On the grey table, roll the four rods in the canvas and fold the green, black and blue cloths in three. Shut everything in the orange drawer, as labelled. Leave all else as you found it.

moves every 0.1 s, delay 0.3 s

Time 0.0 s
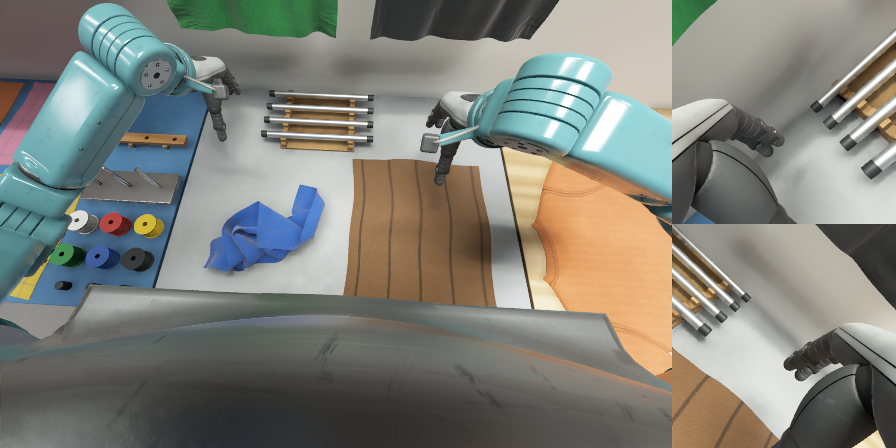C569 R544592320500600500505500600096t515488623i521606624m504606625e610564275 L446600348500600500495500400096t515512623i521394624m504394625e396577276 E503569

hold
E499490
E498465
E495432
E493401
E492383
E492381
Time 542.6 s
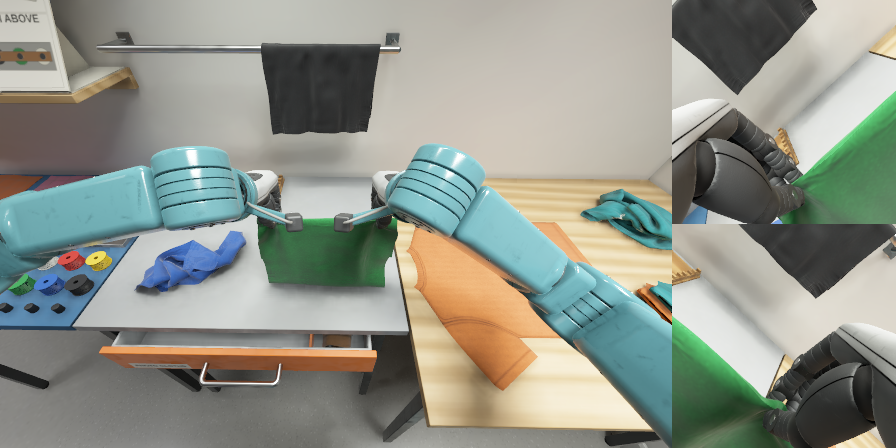C545 R520580331500598518501482598000t515542622i521555624m504553623e580577288 L472580332500598517499517402000t514458623i521446626m504446625e400553289 E500545

R500510489497500500500 L500511489498500500500
R500511489 L500510490497500500500
R500511489498500500500e504504496 L500510489497500500500
R501510489498500500500e506501497 L500510488498500500500
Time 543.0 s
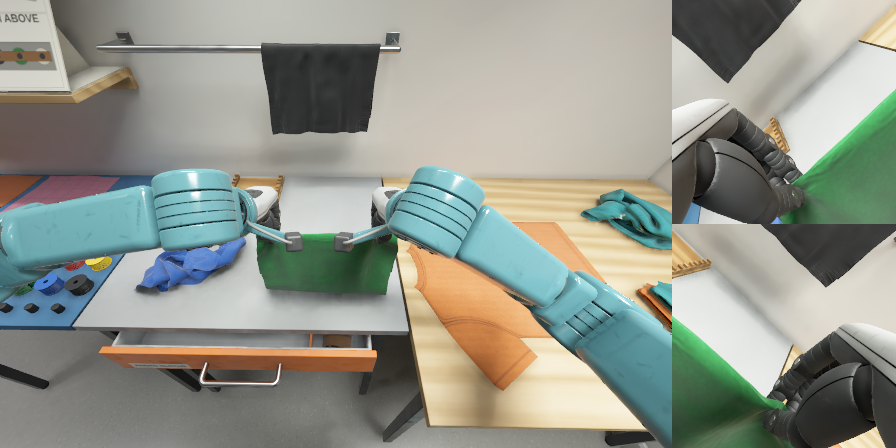C545 R520585326500599515501485599000t515542622i521555624m504553623e581579286 L472585326500599515499515401000t514458623i521446626m504446625e400555288 E500545

R500510489497500500500e506500498 L500510489498500500500
R499510488497500500500e505500498 L500511489498500500500
R500510489498500500500e505500498 L500511489498500500500
R500510489498500500500e505501498 L500510489498500500500
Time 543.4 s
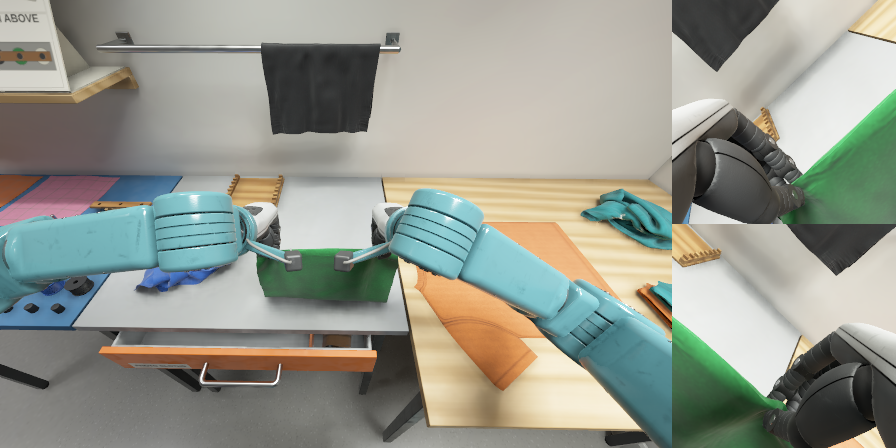C545 R520589321500599511501489599000t515542622i521555624m504553623e582581284 L472589322500599511499511401000t514458623i521446626m504446625e399558287 E500545

R500510489497500500500e504501498 L500510489497500500500
R500511489e504501497 L499510489
R500511489498500500500e504502497 L499510489498500500500
R500510489497500500500e503502497 L500511489498500500500
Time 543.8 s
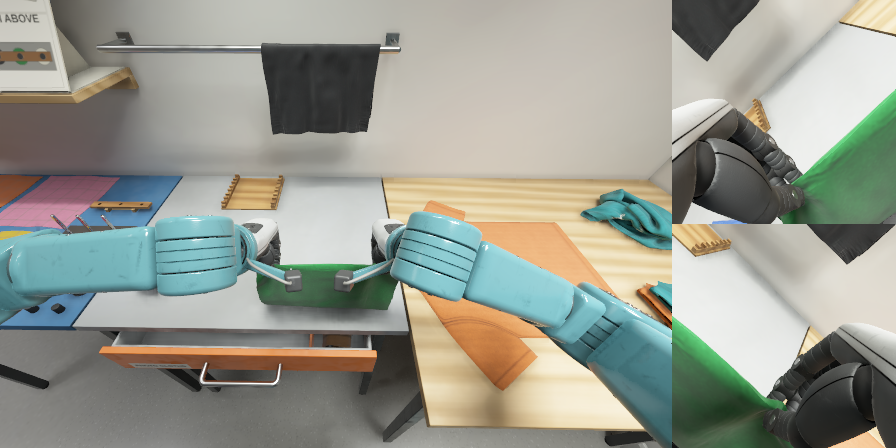C545 R520594316500600508501492600000t515542622i521555624m504553623e585581283 L472594317500600508499508400000t514458623i521446626m504446625e399560286 E500545

R500509490e503502497 L500510490497500500500
R500506494e502502498 L500506493
Re501501500
hold
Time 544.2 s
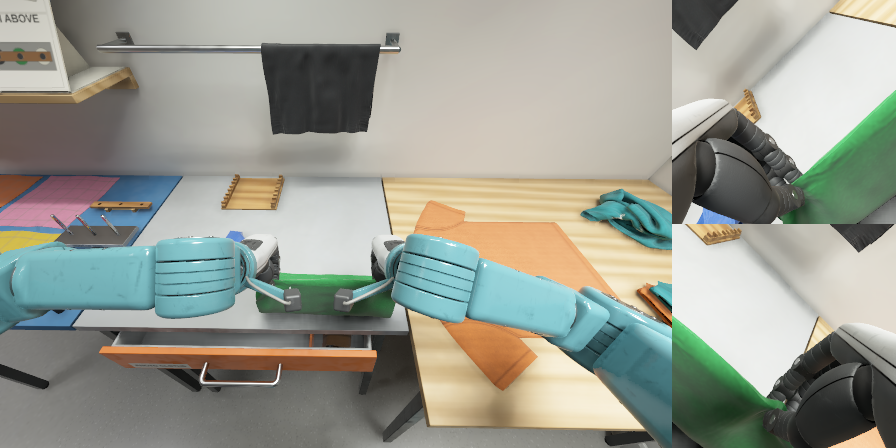C545 R520598311500600504501496600000t515542622i521555624m504553623e586582282 L472599312500600505499505400000t514458623i521446626m504446625e398563285 E500545

hold
hold
hold
hold
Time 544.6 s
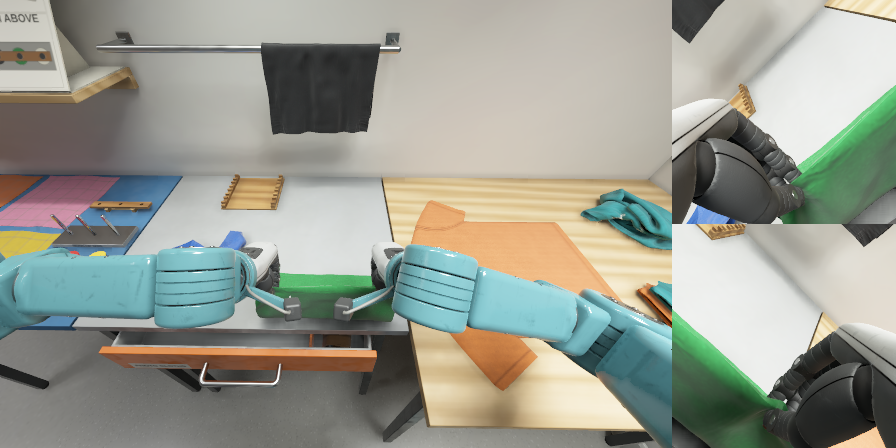C545 R520600310500600504501496600000t515542622i521555624m504553623e586582281 L471600310500600503499503400000t514458623i521446626m504446625e398564284 E500545

R499500500 L499500500
hold
hold
hold
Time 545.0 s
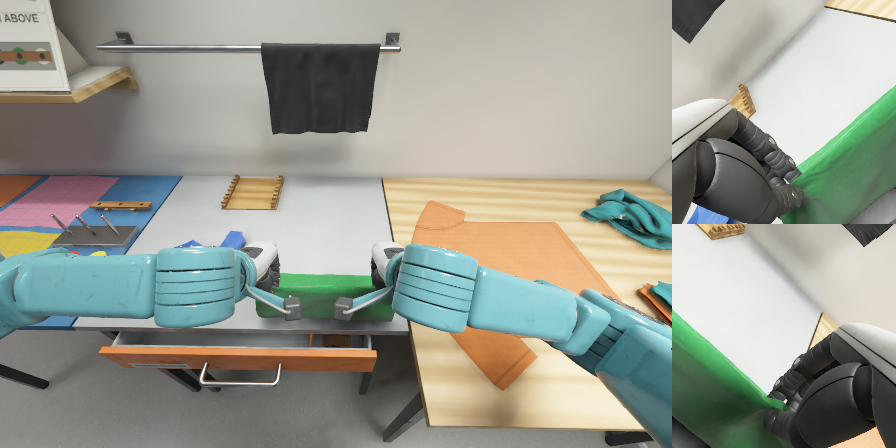C545 R520600310500600504501496600000t515542622i521555624m504553623e586582281 L472600310500600503499503400000t514458623i521446626m504446625e398564284 E500545

R500503501498500500500 L500504502499500500500
R500506503497500501500 L500507504498500500500
R500508505496500501500 L500508506497500500500
R501507506496500500500 L500507507496500500500
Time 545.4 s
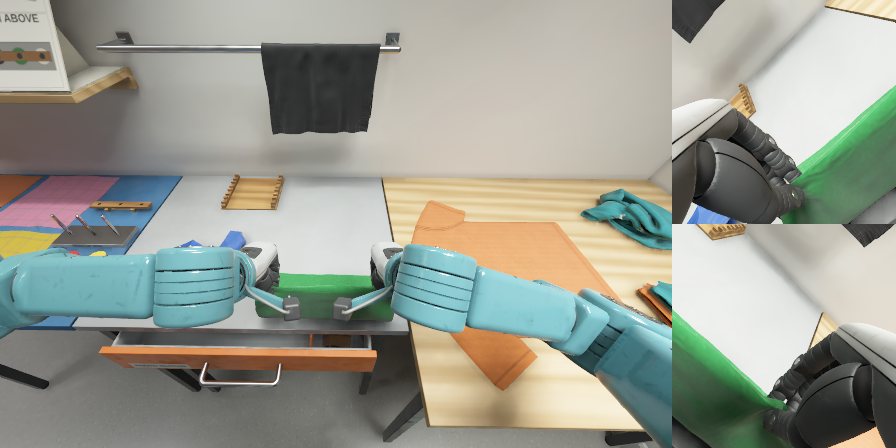C545 R519600310500600504501496600000t515542622i521555624m504553623e586582282 L471600310500600503499503400000t514458623i521446626m504446625e398563284 E500545

R501506507496500500500 L500506507496500500500
R500506509496500500500 L499505508496500500500e500496501
R500507510496500500500 L500506510496500500500
R500506510496500500500 L500506511496500500500
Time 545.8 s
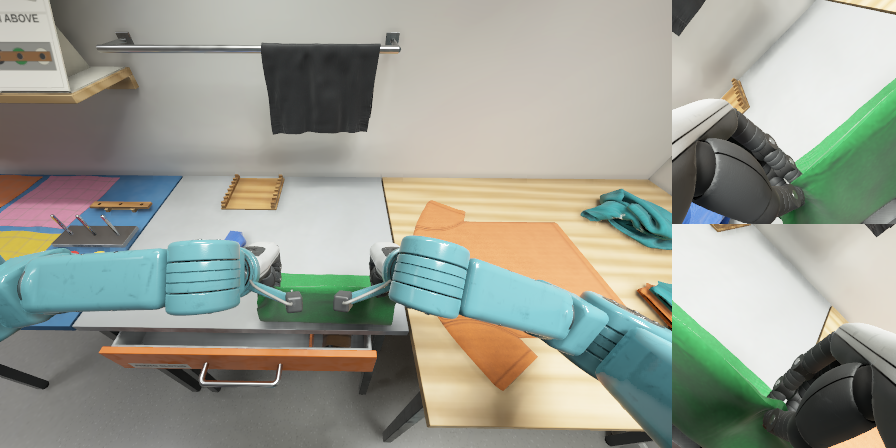C545 R519603311500600498501502600000t515542622i521555624m504553623e587583281 L471603312500600499499499400000t514458623i521446626m504446625e398564284 E500545

R500507510495500500500 L500507511495500500500
R500507511495500500500 L500507511495500500500
R500507512495500500500 L500507511495500499500
R501507512495500501500 L500507511495500499500
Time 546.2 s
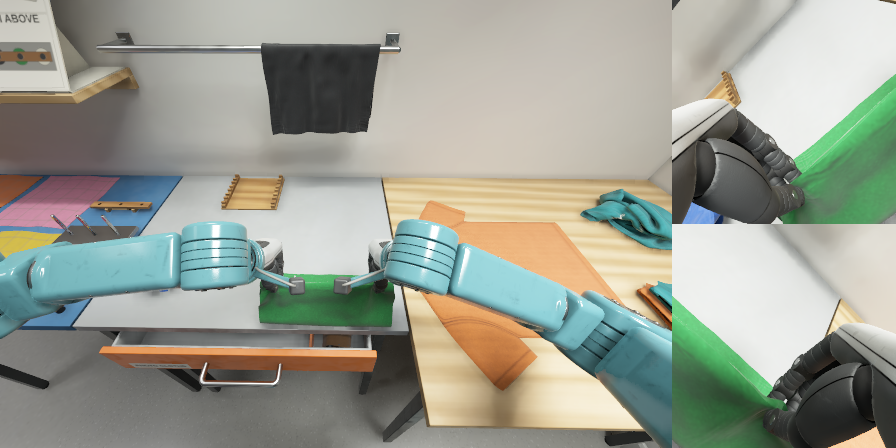C545 R520606315500600492501508600000t515542622i521555624m504553623e586583281 L471606316500600492499492400000t514458623i521446626m504446625e399564284 E500545

R501508511495500501500 L500508512495500500500
R500508511495500500500 L500508512495500500500
R500508512495500500500 L500508511495500500500
R500508512495500500500 L500508511495500500500
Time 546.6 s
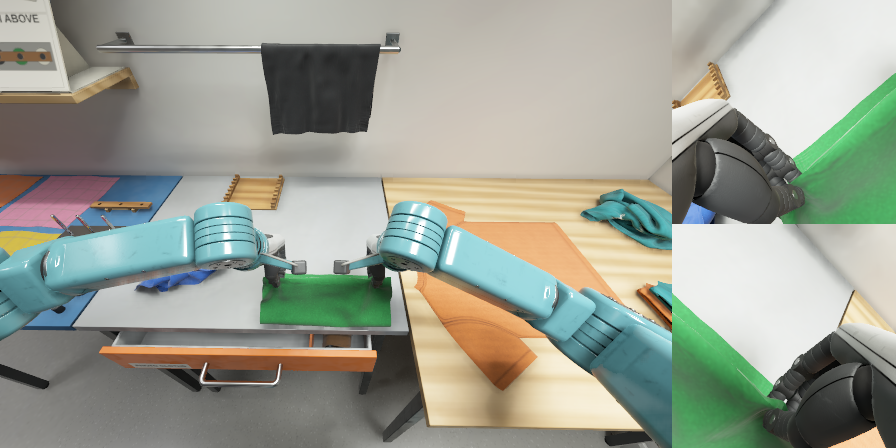C545 R520609320499599484501516599000t515542622i521555624m504553623e585582282 L471609320500599485499485401000t514458623i521446626m504446625e400564285 E500545

R500508511495500500500 L500508511495500500500
R500508510495500500500 L500508511495500500500
R500508509495500500500 L500508510495500500500
R501509509495500500500 L500508509495500500500
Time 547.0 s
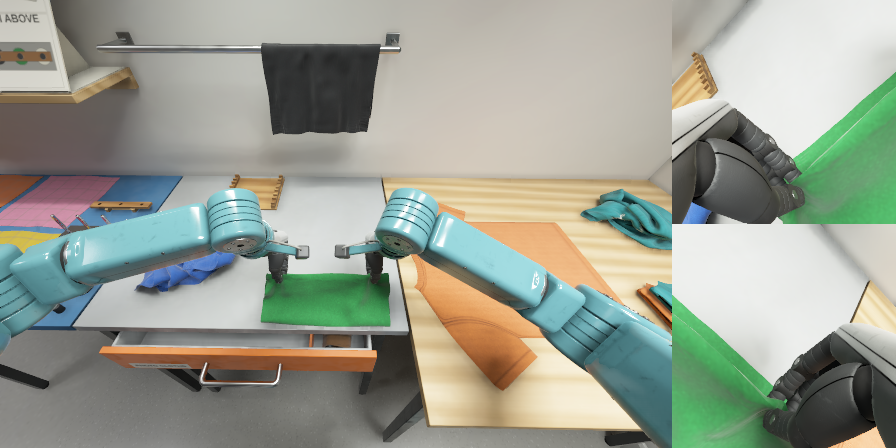C545 R520612324500597476501524597000t515542622i521555624m504553623e584582283 L472613325500597477499477403000t514458623i521446626m504446625e402564286 E500545

R501509510495500500500 L500509510495500500500
R500509510495500500500 L500509510494500500500
R500509509494500500500 L500509509494500500500
R500508508494500500500 L500508508495500500500
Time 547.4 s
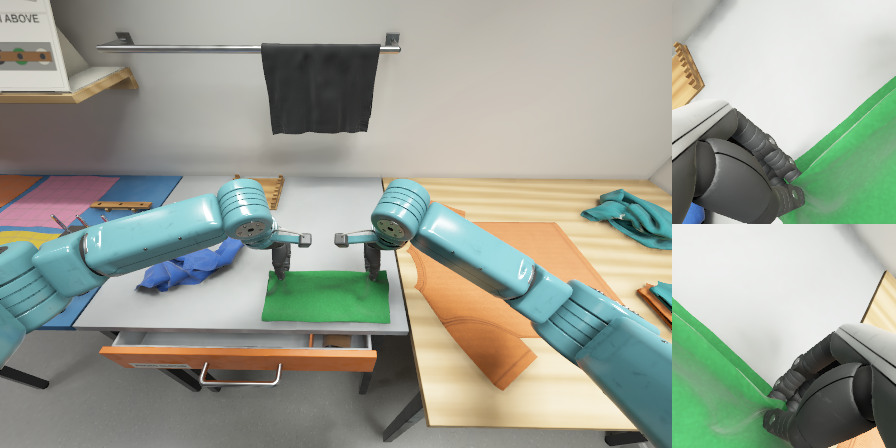C545 R520616328500595468501532595000t515542622i521555624m504553623e581581284 L471616329500595469499469405000t514458623i521446626m504446625e405565288 E500545

R500508508496500500500 L500508508496500500500
R500508507497500501500 L499508507496500500500
R500508506497500500500 L500508506496500500500
R500508506496500500500 L500508505497500500500
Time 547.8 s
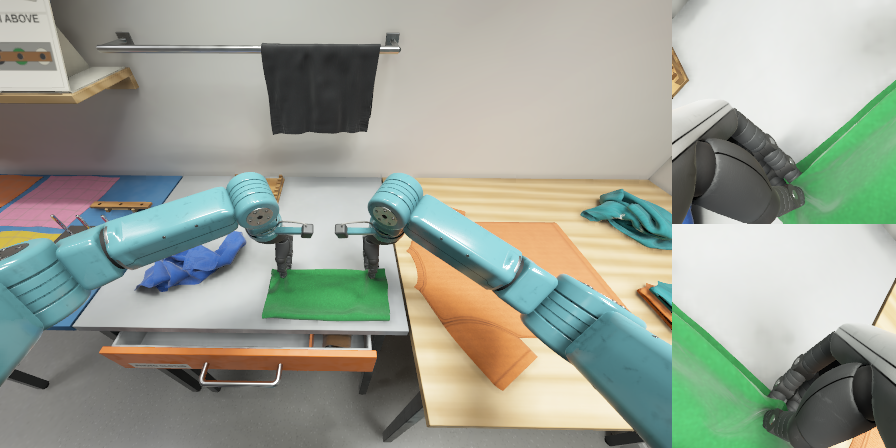C545 R520620332500592460501540591000t515542622i521555624m504553623e578580286 L472620333500592460499460408000t514458623i521446626m504446625e409566290 E500545

R500508506496500500500 L500508505497500500500
R500507505497500500500 L500508505497500500500
R501507505497500500500 L500508506497500500500
R500507505497500500500 L500507505497500500500
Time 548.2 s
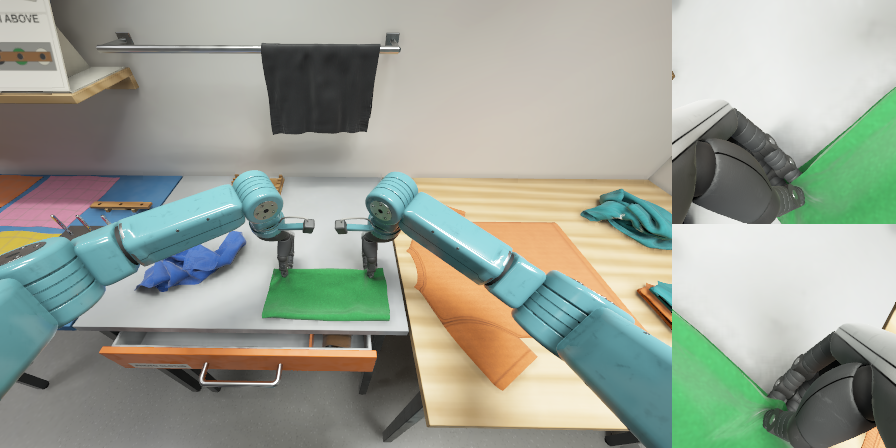C545 R520623335500589455501545589000t515542622i521555624m504553623e575580287 L472623335499589455499455411000t514458623i521446626m504446625e413566291 E500545

R500505503 L500504503
hold
L500500500
hold
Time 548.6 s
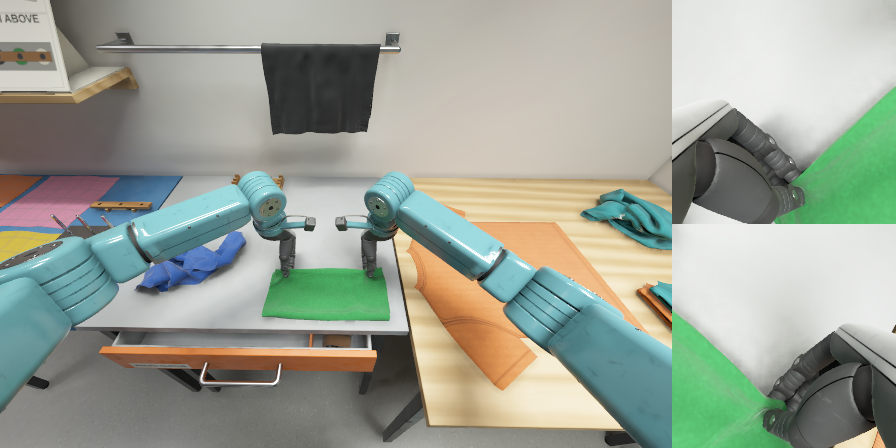C545 R520626337499587450501550587000t515542622i521555624m504553623e572579288 L472626337499587451499451413000t514458623i521446626m504446625e416567292 E500545

hold
hold
R500499500t501505498i500495498m500500501 L499499499499499500500t502492497i500508497m500502499
R500498500t501499500i500500501m500503501 Lt502500500i500501499m500498500e499496502
Rt500492502i500505501m500507502e502497502 L500499500t501505501i500497499m500497500
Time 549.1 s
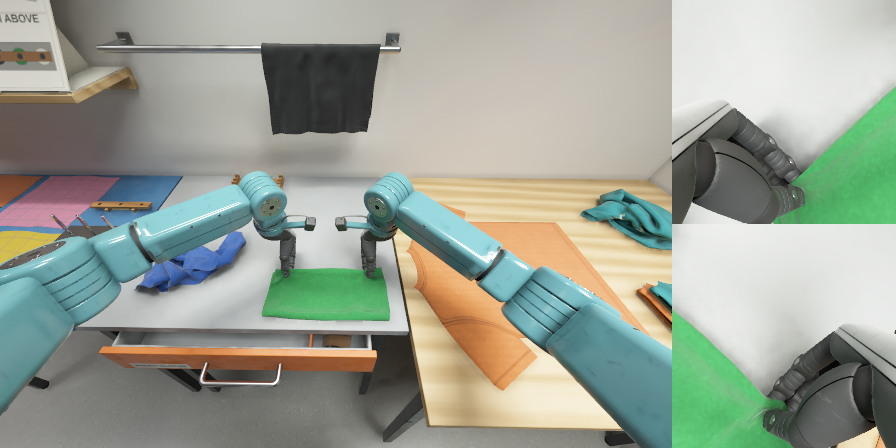C545 R520627337499587450501550587000t515542622i521555624m504553623e572579288 L472627338499587451499451413000t514458623i521446626m504446625e416567292 E500545

R500498501t500489502i500507501m500508501 L500498501t501511501i500492499m500492500
R500498503t500492502i500505500m500504501 L500497502t501507501i500495500m500497501
R500498504t500494500i500504500m500504500 L500497504t500508500i500493500m500494500
R500497506501501500500t500498500 L500498506501500500500t500503500m500497500
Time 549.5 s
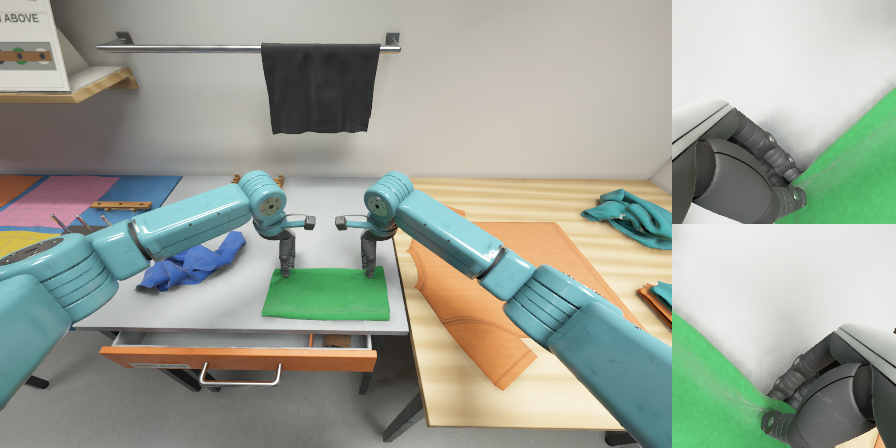C545 R520626337499587450501550587005t515538623i521558625m504558625e572579289 L471626337500586450500450414002t515461624i521444625m504444625e416566292 E500545

R500497507502501500500 L500497507502500500500i500498500
R500497507502500500500t500498500i500503500m500503500 L500497508502500500500t500502500i500498500m500497500
R500495507502500500500t500494500i500506500m500506500 L500495508502500500500t500506500i500494500m500493500
R500493507503500500500i500506500 L500493507503500500500m500494500
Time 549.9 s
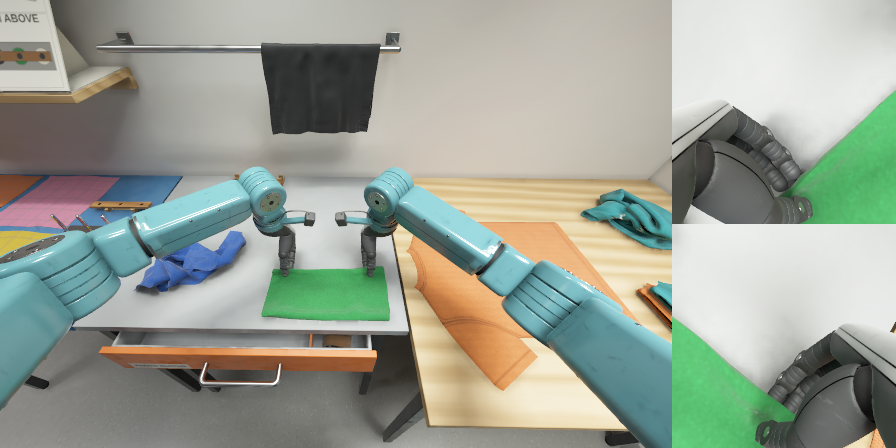C545 R520625339499587451501549587017t515530624i521563625m504563625e572577289 L471625339500587451500451413017t515469624i521437625m504437625e417566293 E500545

R500490506506500500500 L500490505506500501500
R500488504508500500500 L500488504508500500500
R500486503508500500500 L500486503508500500500
R500486502508500500500 L500486502508500500500
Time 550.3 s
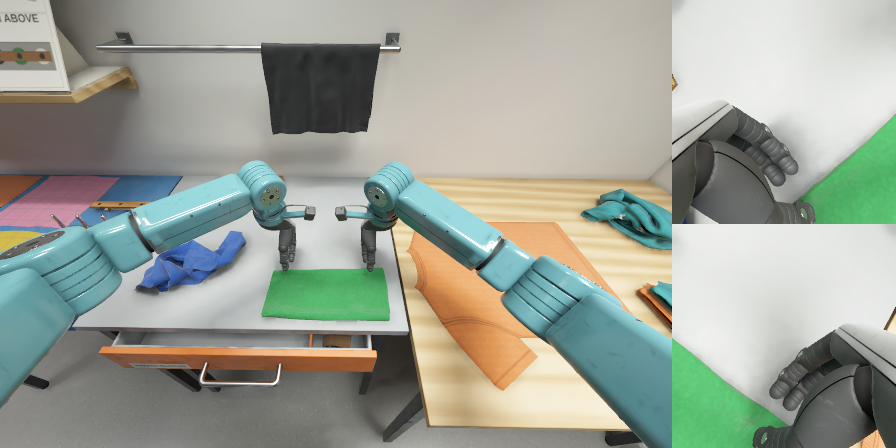C545 R520623342499589454501546589028t515525624i521568625m504569625e571576290 L471623343500589454500454411028t515474624i521432625m504431625e417564293 E500545

R500491502 L500491502
hold
L500500500
R500500500
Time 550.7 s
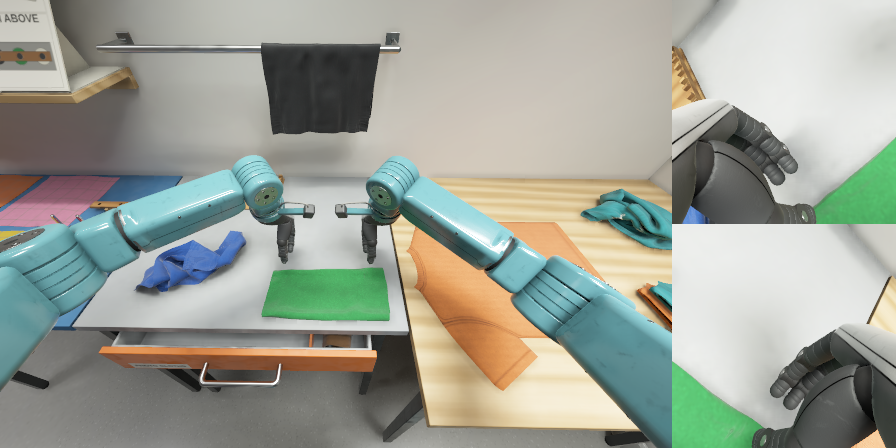C545 R520617344499594466501534594030t515525624i521569625m504569625e574576290 L471617344500594465500465406030t515475624i521431625m504431625e414563293 E500545

R501497500501500500500t500497500i500503500m500503500 L501497500501500500500t500504500i500497500m500497500
R506482502507500500500t500492500i500508500m500508500 L506482503507500500500t500508500i500492500m500492500
R512466505512500499500 L512466505512500500500t500508500
R515458506514499499500 L515458505514501500500
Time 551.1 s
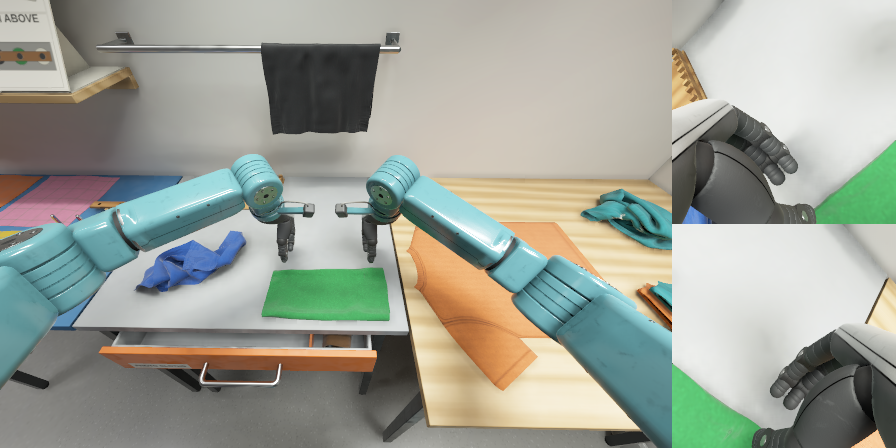C545 R520617344499594466501534594030t515525624i521569625m504569625e575575290 L471617344500594465500465406030t515475624i521431625m504431625e413562293 E500545

R515458507514499500500 L515458506515501500500e501483505
R515459507515500500500 L514459507515500500500e502482506
R515459507515500500500e518485500 L515459507514500500500e504483506
R514459509513500500500e516484501 L515459508513500499500
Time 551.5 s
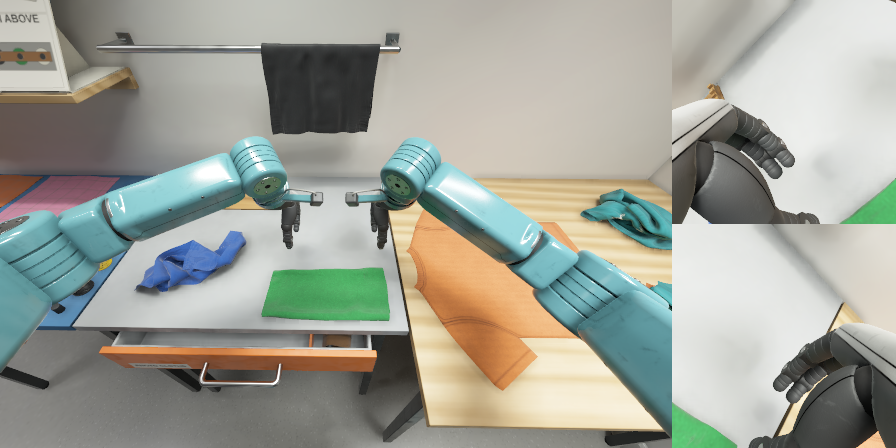C545 R525602347500598483501517598045t515517624i521577625m504577625e581573290 L476603347500598482499482402045t515483624i521423625m504423625e413559294 E500545

R514459510512500500500e512484501 L514459510513500500500
R514460511512500499500e511485501 L513461511512500500500
R513460512512500499500 L514460512512500500500
R513461513511500500500 L514460512512500500500
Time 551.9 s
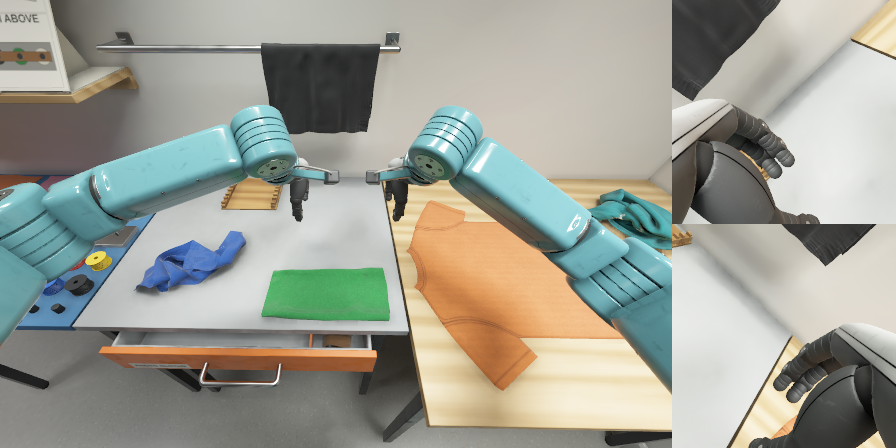C545 R531585351500600504501496600045t515517624i521577625m504577625e588567290 L483585351500600504499504400046t515484624i521423625m504423625e415551296 E500545

R513460513512500500500 L513460512512500500500
R514460512512500500500 L513461513512500500500
R514461512512500500500 L514461513512500500500
R514461513512500500500 L514460512512500500500e511480502
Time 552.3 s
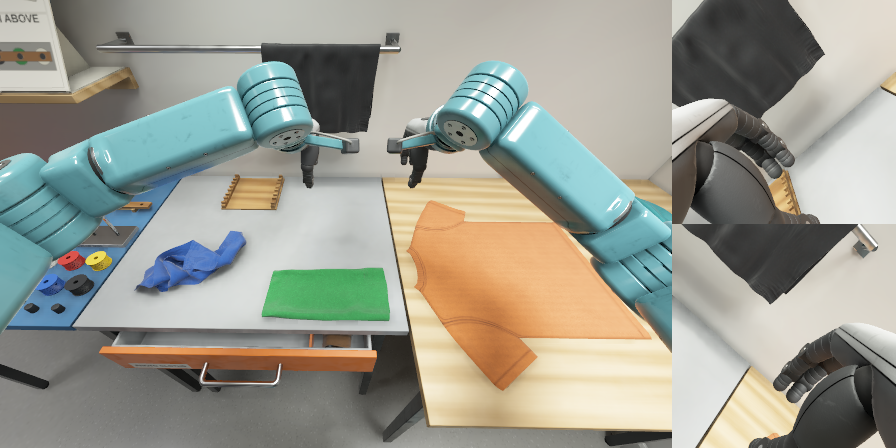C545 R537567357500598521501479598045t515517624i521577625m504577625e592560290 L489567357500598522499522402046t515484624i521423625m504423625e420544299 E500545

R513461513512500500500 L513460512512501500500
R513460512512500500500 L513461512512500500500
R513461512512500500500e507485499 L513461513512500499500
R514461513512500500500 L514461513512500499500
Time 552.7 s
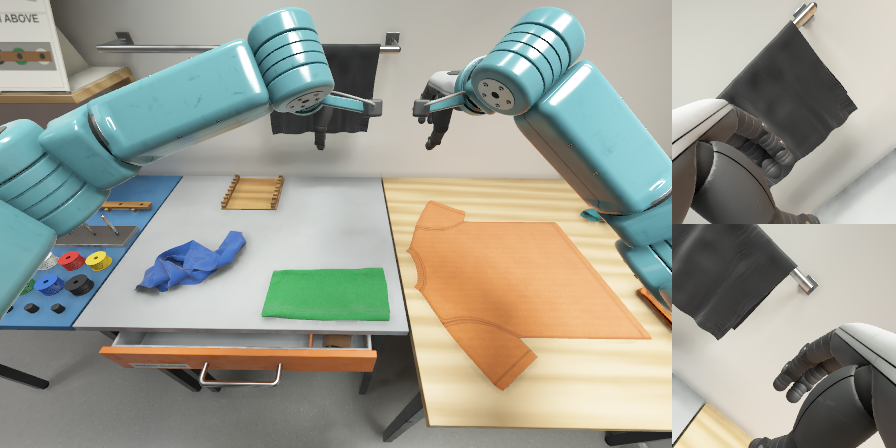C545 R543550363501592539501461592045t515517624i521577625m504577625e596555290 L494550363500592538499538408046t515484624i521423625m504423625e426536300 E500545

R513463512511500500500 L513464511512500500500
R508478507507500500500 L508477507
R503493502 L502492503503500500500
hold
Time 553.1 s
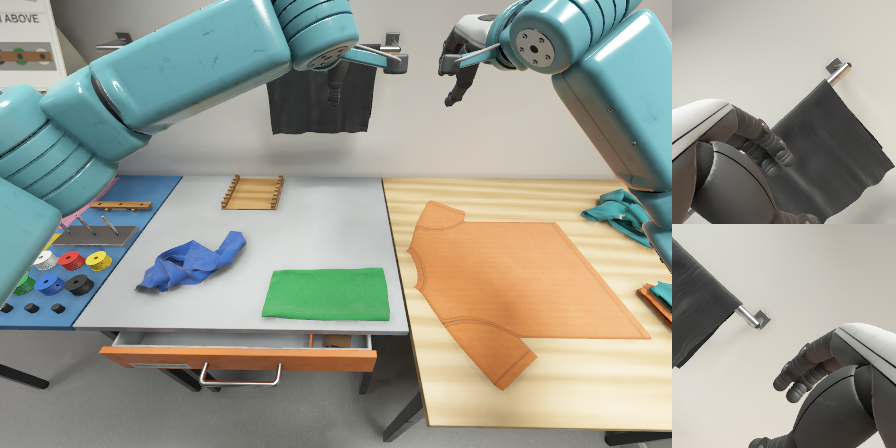C545 R549532369501584554501446584045t515517624i521577625m504577625e598549290 L500532370501584554499554416046t515484624i521423625m504423625e432529301 E500545

hold
hold
hold
B501505500
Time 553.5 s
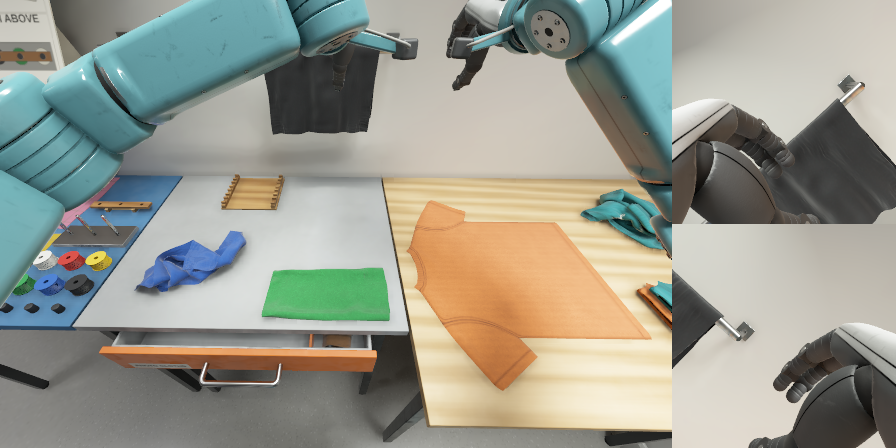C545 R550528370501582557501443582045t515517624i521577625m504577625e599547290 L502529371501582558499558418046t515484624i521423625m504423625e435527301 E500545

B502517500
B503532500
B504544501
B504548501
B504543500
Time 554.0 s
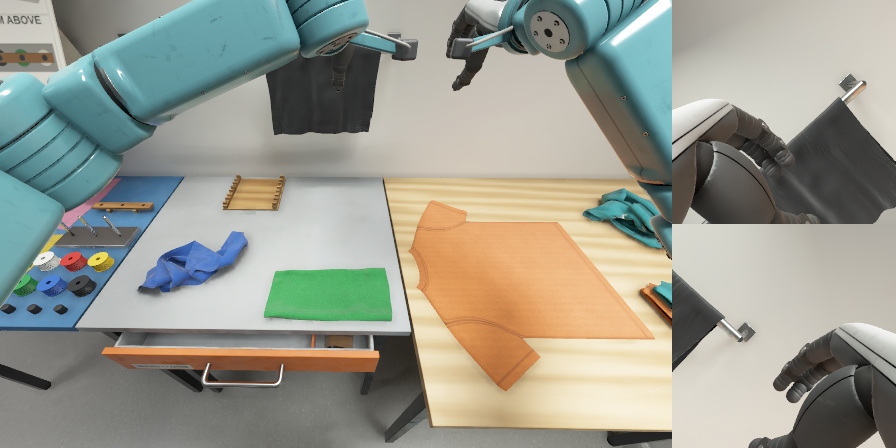C545 R550529370500582557501443582045t515517624i521577625m504577625e598547290 L501529371500582558499558418046t515484624i521423625m504423625e434527301 E500545

R501500500 B503531500
B502514500
B507504500
B520504500
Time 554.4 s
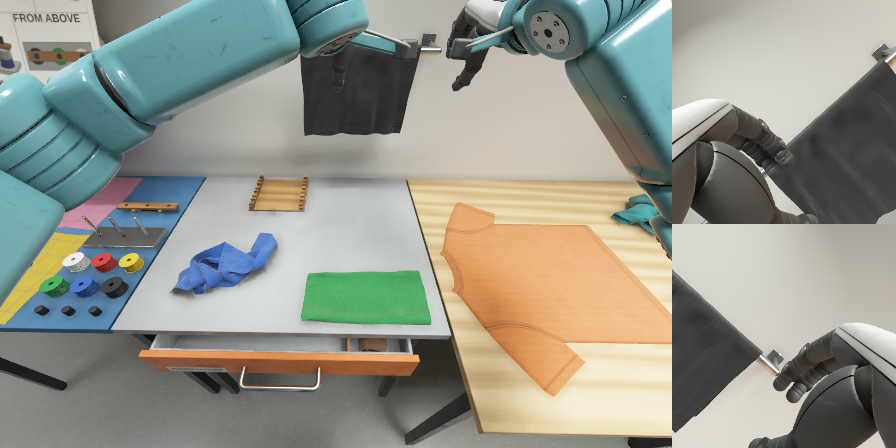C545 R550528370501582557500443582045t515517624i521577625m504577625e599547290 L502529371501582558499558418046t515484624i521423625m504423625e435527301 E500545

B535509501
B545513501
B545514501
B538512500
